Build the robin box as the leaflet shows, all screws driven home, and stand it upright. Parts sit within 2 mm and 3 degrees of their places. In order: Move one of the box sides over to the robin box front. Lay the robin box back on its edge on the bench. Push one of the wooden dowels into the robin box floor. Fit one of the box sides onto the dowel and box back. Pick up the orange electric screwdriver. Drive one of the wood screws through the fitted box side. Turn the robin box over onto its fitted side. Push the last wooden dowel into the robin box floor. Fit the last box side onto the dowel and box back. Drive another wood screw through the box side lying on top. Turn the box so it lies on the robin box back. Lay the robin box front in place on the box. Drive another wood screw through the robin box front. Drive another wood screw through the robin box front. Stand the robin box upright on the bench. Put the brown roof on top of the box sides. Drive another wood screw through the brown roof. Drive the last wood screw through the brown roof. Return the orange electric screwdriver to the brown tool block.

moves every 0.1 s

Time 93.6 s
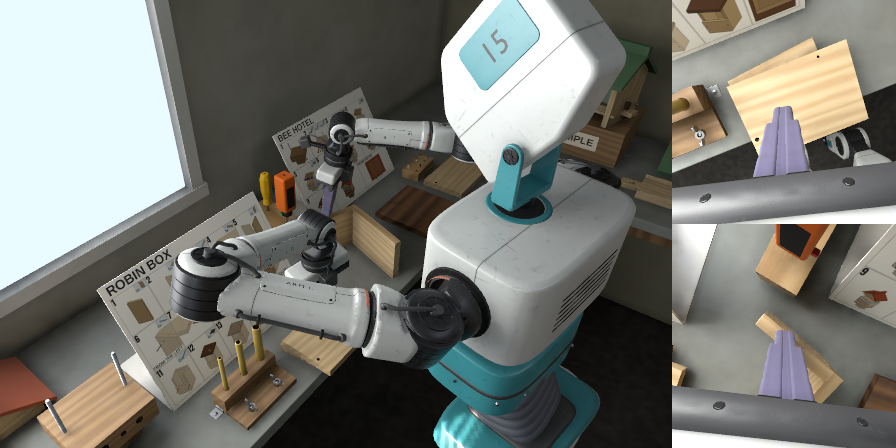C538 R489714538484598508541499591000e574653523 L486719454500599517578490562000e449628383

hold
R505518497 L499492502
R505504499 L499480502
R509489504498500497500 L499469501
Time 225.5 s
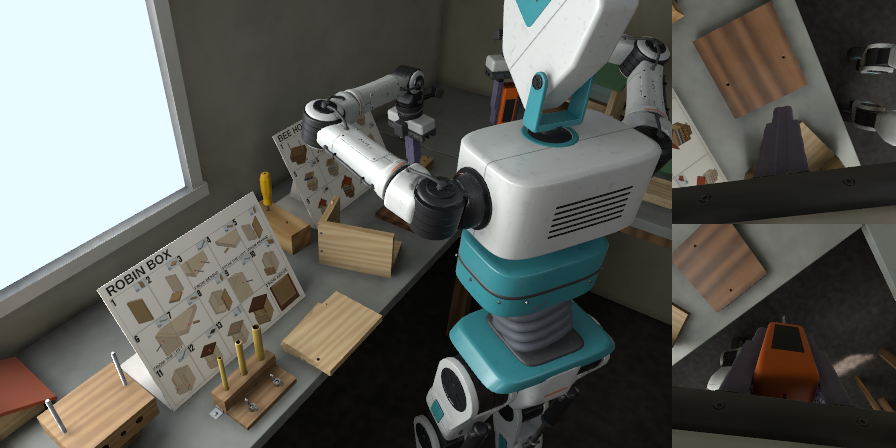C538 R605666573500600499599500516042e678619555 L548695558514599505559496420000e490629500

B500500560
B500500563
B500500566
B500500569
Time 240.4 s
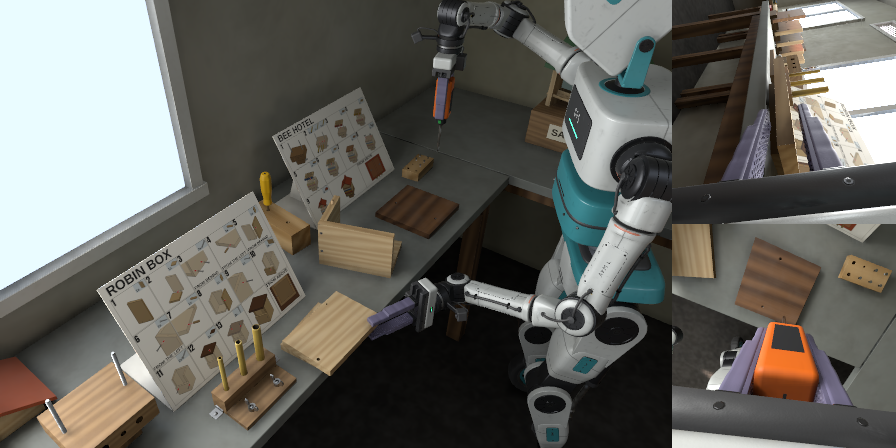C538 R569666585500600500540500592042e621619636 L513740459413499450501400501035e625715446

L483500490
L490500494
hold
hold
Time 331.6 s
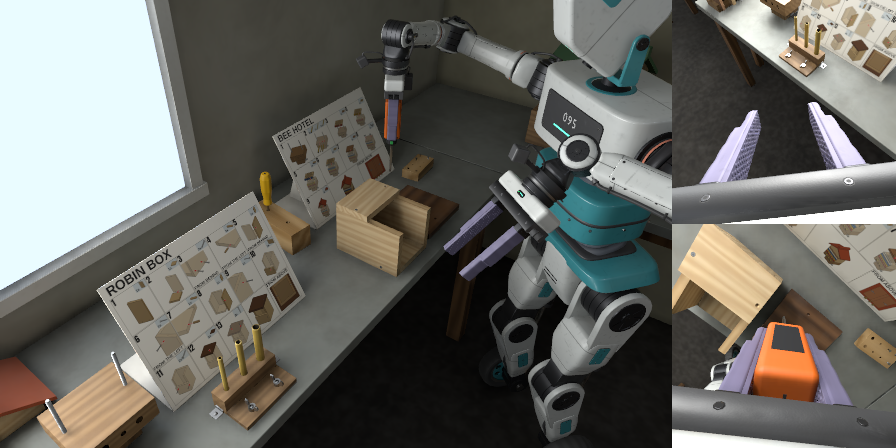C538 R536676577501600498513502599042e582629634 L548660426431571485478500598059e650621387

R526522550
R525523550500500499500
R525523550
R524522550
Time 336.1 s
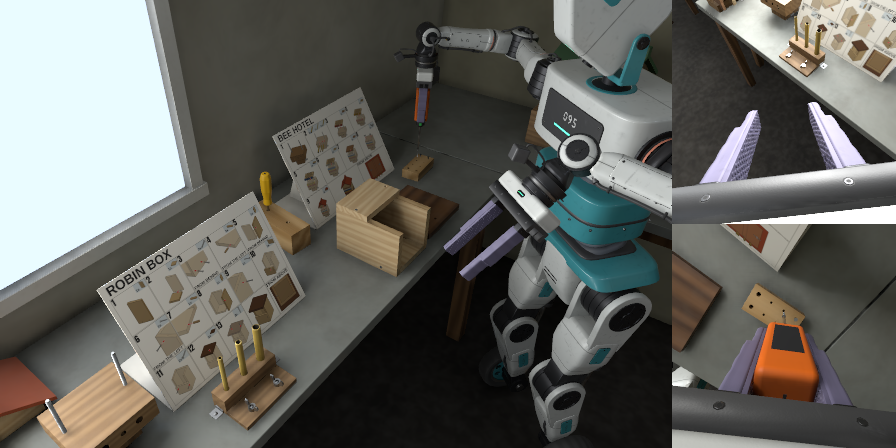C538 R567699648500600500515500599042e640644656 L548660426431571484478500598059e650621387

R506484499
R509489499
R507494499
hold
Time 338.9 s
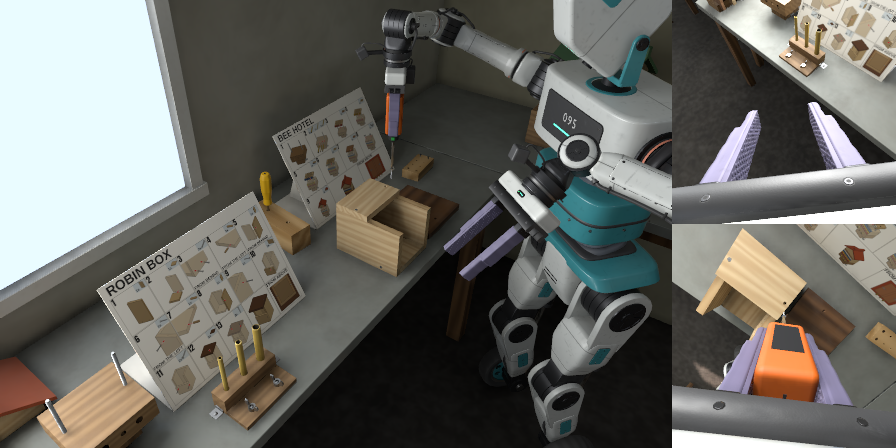C538 R534665561501600500515500599042e573619621 L548660426431571484478500598059e650621387

hold
R500499500
R497502501
R492509501500500501500
R491512501
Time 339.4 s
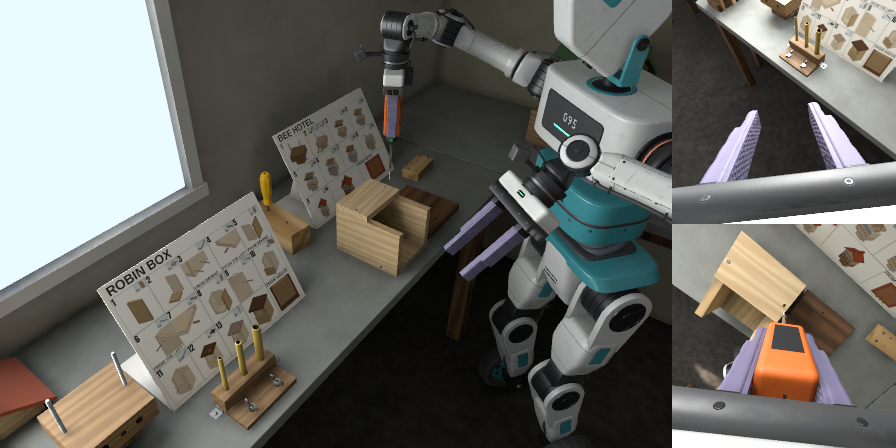C538 R532667561501600500515500599042e573619621 L548660426431571484478500598059e650621387

R495511501
R499507500
hold
hold
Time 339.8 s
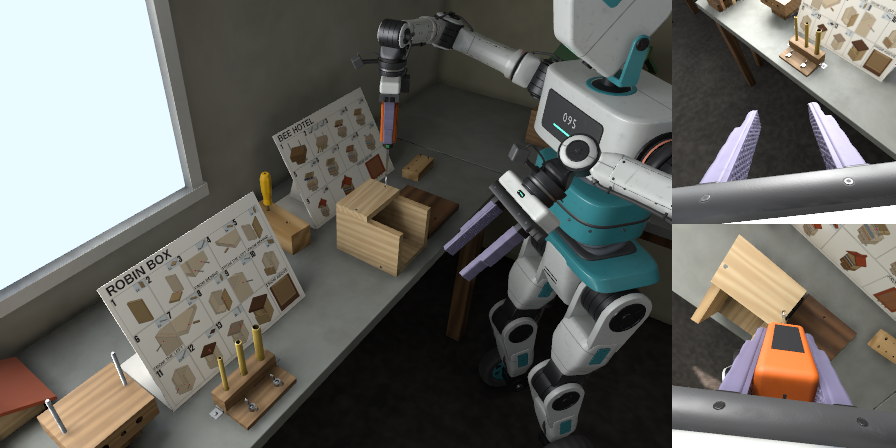C538 R531671561500600500515500599042e573621621 L548660426431571484478500598059e650621387

hold
R500500500
R501502500
R501504500
R500505500
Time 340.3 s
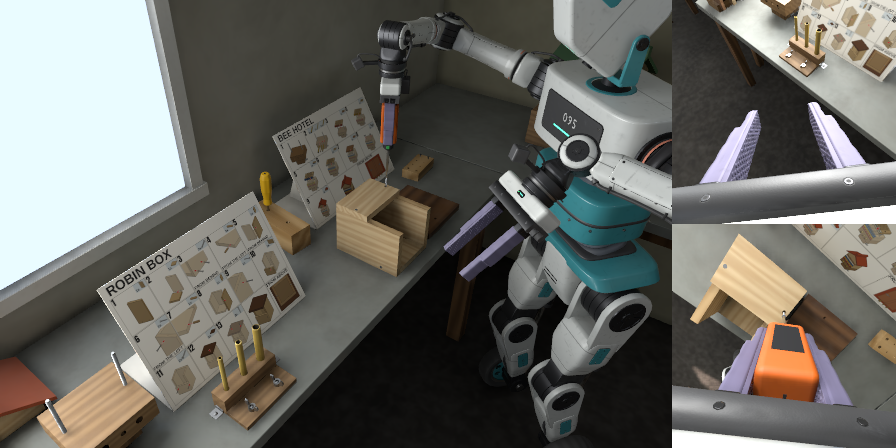C538 R531672561500600500515500599042e573622621 L548660426431571484478500598059e650621387

R500505500
R501505500
R501504500
R500504500
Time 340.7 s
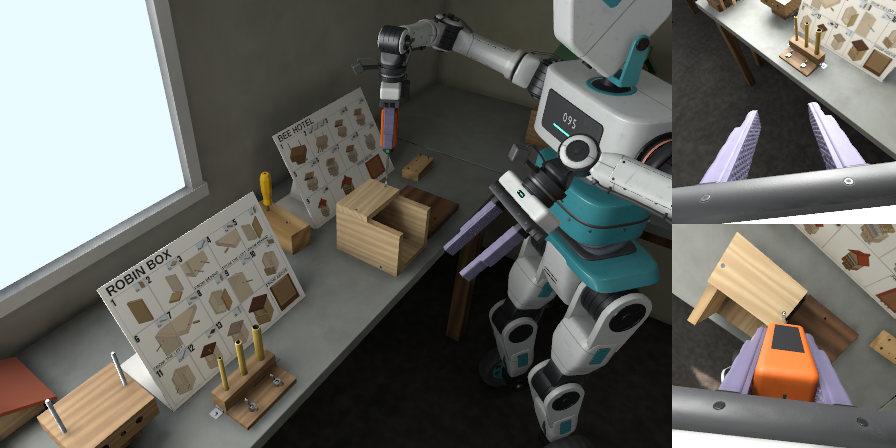C538 R531674561500600500515500599042e573623622 L548660426431571484478500598059e650621387

R500505500
R500505500
R500503501
hold
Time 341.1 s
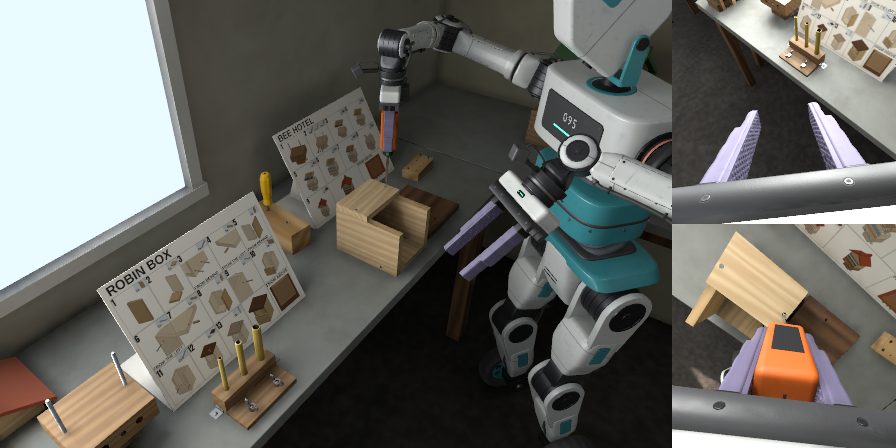C538 R531676561500600500515500599042e573623622 L548660426431571484478500598059e650621387

hold
hold
R500502500
R500505500
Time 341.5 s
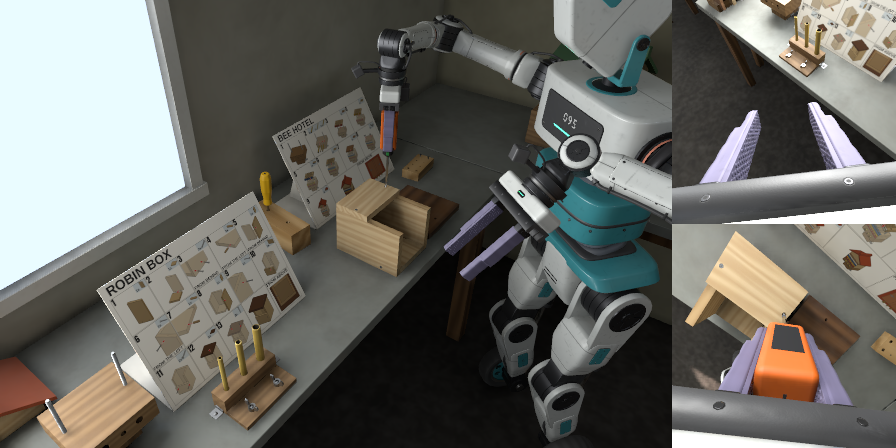C538 R531676561500600500515500599042e573624622 L548660426431571484478500598059e650621387

R500507500
R500509500
R500510500
hold
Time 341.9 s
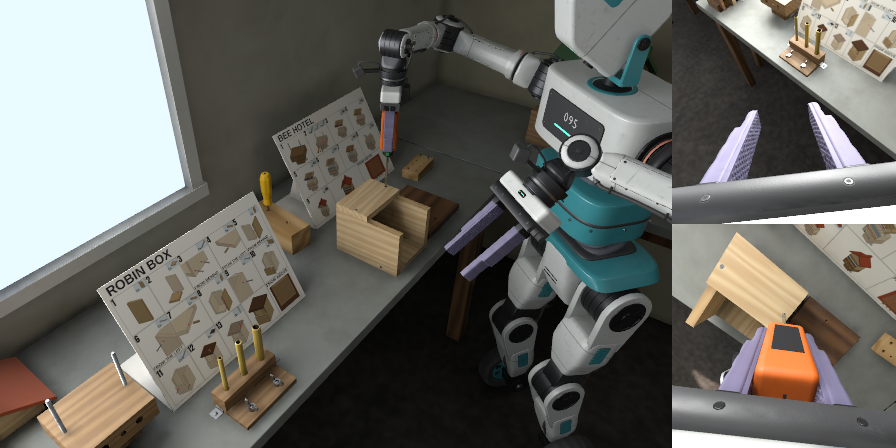C538 R531676561499600500515500599042e573624622 L548660426431571484478500598059e650621387

R500510501
R500511501
hold
hold
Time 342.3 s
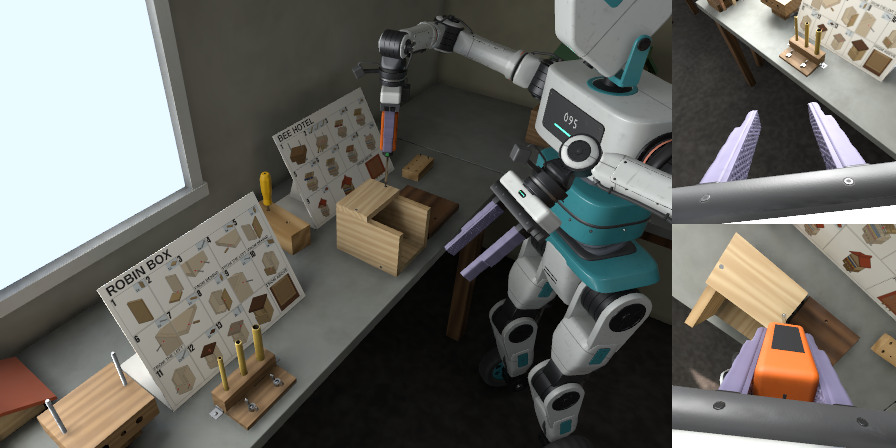C538 R531677561499600500515500599042e573624622 L548660426431571484478500598059e650621387

hold
hold
R501510500
hold
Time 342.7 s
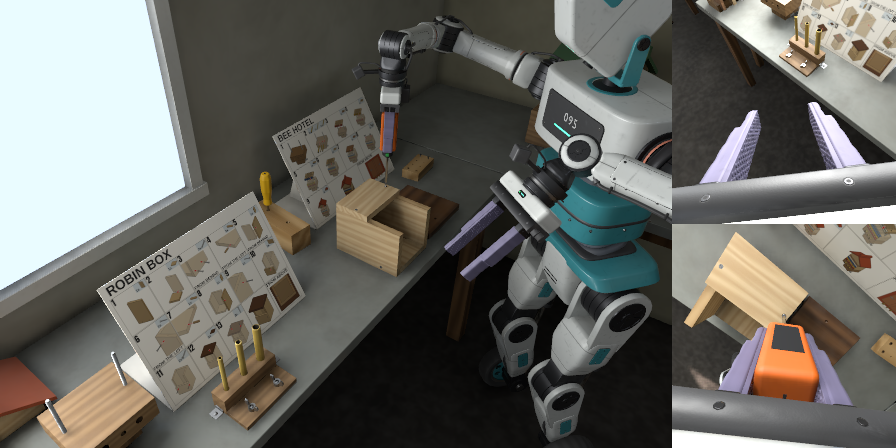C538 R531677561499600500515500599042e573624622 L548660426431571484478500598059e650621387

R501510500
hold
R500510500
R500510500
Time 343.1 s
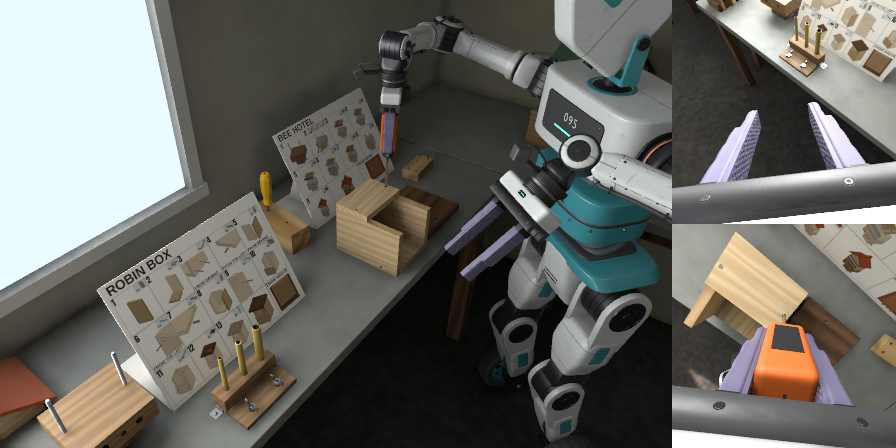C538 R531677561499600500515500599042e573624622 L548660426431571484478500598059e650621387

hold
R501510500
hold
hold
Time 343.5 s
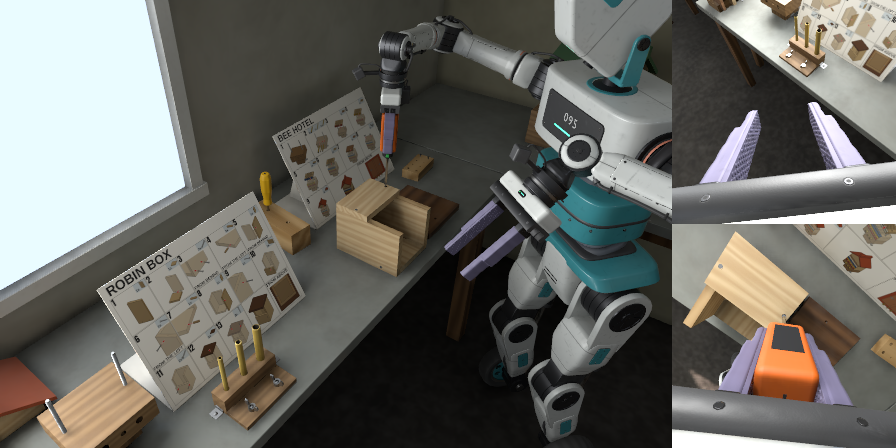C538 R531678561499600500514500599042e573624622 L548660426431571484478500598059e650621387

hold
hold
R500510500
hold
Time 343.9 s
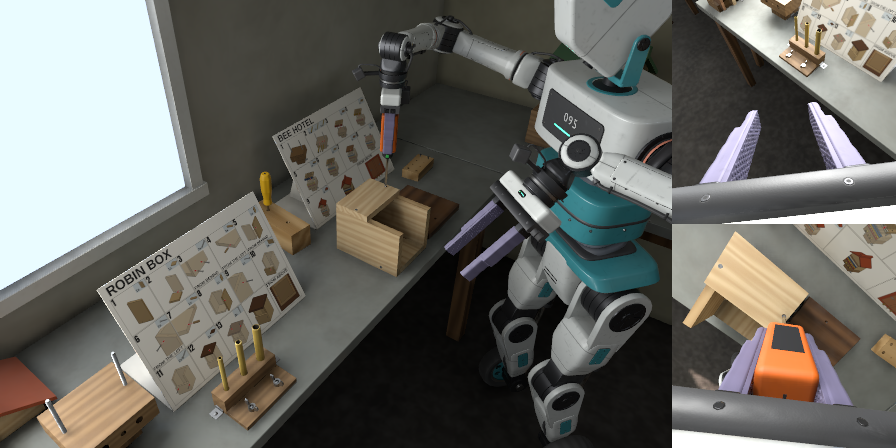C538 R531678561499600500514500599042e573624622 L548660426431571484478500598059e650621387

hold
R501510500
hold
R501510500
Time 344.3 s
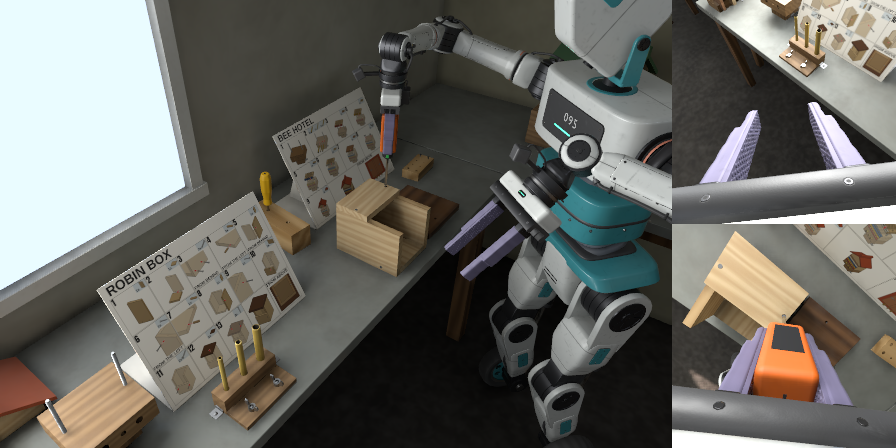C538 R531678561499600500514500599042e573624622 L548660426431571484478500598059e650621387

R500510501
R500511501
hold
hold
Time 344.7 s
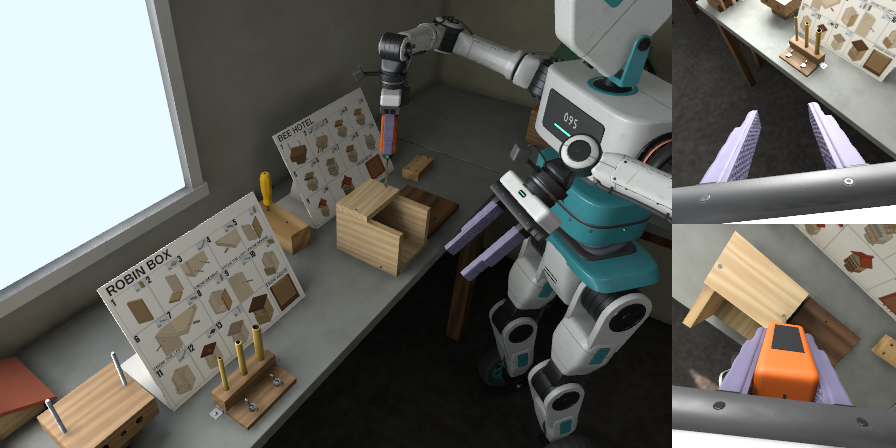C538 R531678561499600500514500599042e573625622 L548660426431571484478500598059e650621387

hold
hold
R501511500
hold
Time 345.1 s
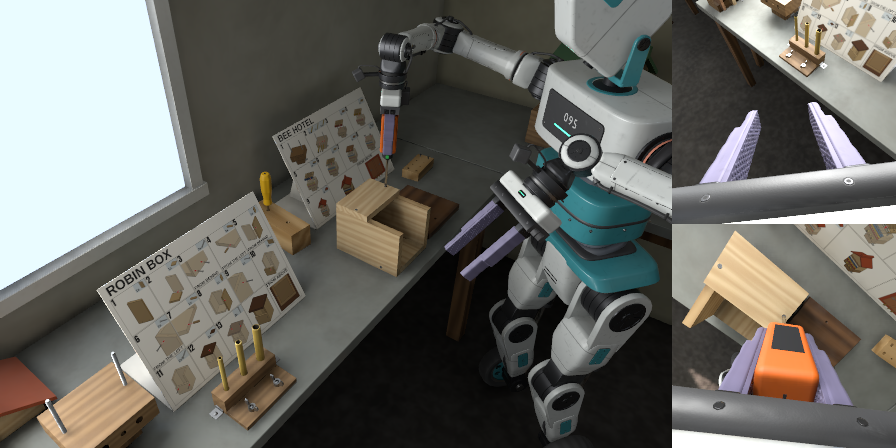C538 R531679561499600500514500599042e573625622 L548660426431571484478500598059e650621387

hold
hold
hold
hold
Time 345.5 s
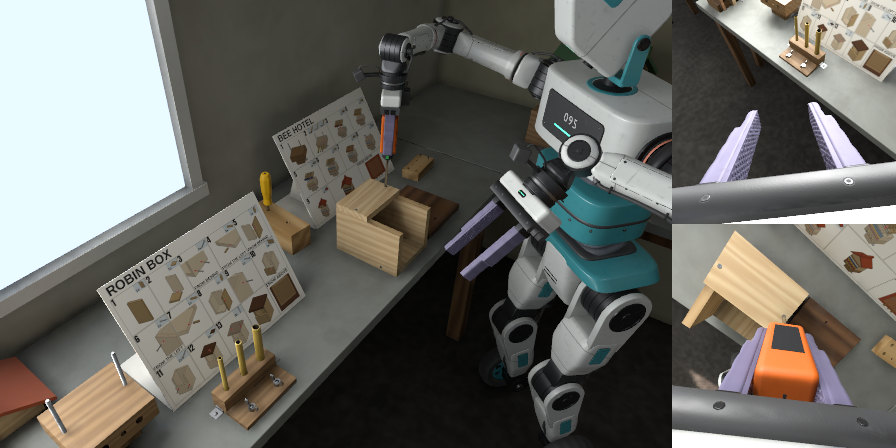C538 R531679561499600500514500599042e573625622 L548660426431571484478500598059e650621387

R500511500
hold
hold
hold
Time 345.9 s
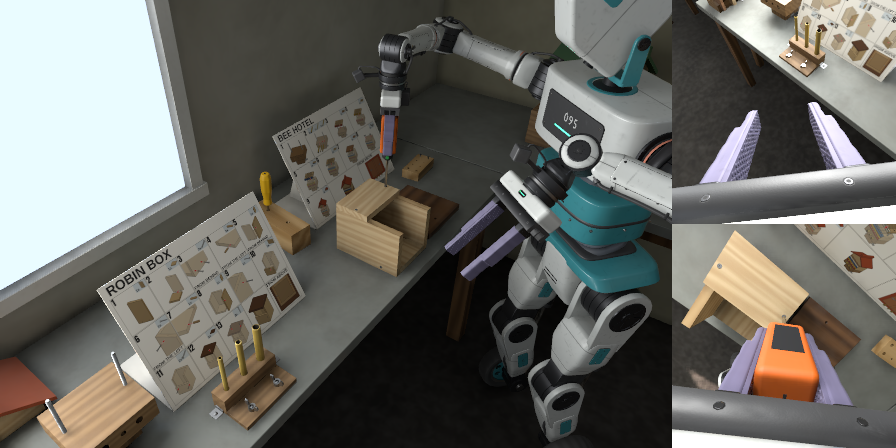C538 R531679561499600500514500599042e573625622 L548660426431571484478500598059e650621387

hold
hold
hold
R501511501
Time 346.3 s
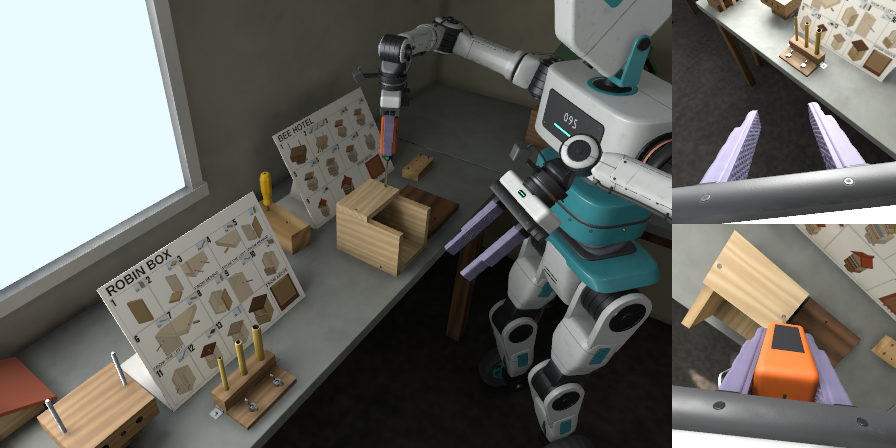C538 R531679561499600500514500599042e573625622 L548660426431571484478500598059e650621387

hold
hold
R500510500
hold
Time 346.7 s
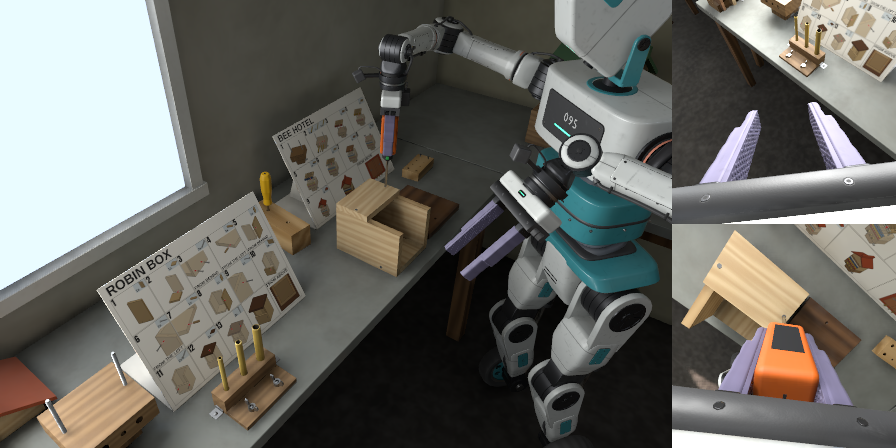C538 R531679561499600500514500599042e573625623 L548660426431571484478500598059e650621387

R500511500
hold
hold
hold
